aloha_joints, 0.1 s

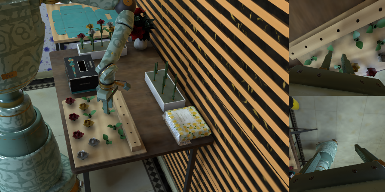R joints 64 67 -62 125 120 -118 95, 367 -298 283, 0 0 -100, 0 -100 0, 110. L joints 67 65 -109 110 78 -65 109, 328 339 65, -1 0 -100, 58 -81 -1, 30. Torso joints 400. Base. Camera 1339 -184 1040, -64 45 -62, 55 83 4
[1.176, 1.135, -1.903, 1.912, 1.364, -1.128, 1.904, 0.27, 1.108, 1.163, -1.087, 2.190, 2.090, -2.064, 1.662, 1.00, 0.400, 0.000, 0.000, 0.000]

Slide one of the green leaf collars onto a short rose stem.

[1.174, 1.139, -1.903, 1.915, 1.361, -1.125, 1.901, 0.27, 1.108, 1.164, -1.087, 2.191, 2.090, -2.064, 1.663, 1.00, 0.400, 0.000, 0.000, 0.000]
